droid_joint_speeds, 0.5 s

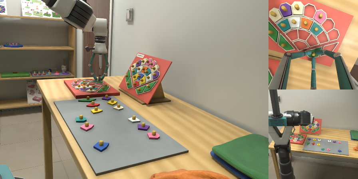R joints 61 11 -79 71 62 -85 -5, 628 8 820, 0 0 -100, 44 90 0, 19, tips 0 -14 199, 14 9 199, -14 9 199. Torso joints 448. Base. Camera -68 -1098 1125, 63 73 -26, 76 -64 6

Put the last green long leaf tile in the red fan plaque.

[-0.04, 0.45, 0.06, 0.73, 0.04, -0.18, 0.21, 0.87, 0.000, -0.007, 0.002, 0.000, 0.000, 0.000, -0.001, -0.001, 0.000, 0.001, 0.000, 0.000, 0.000]
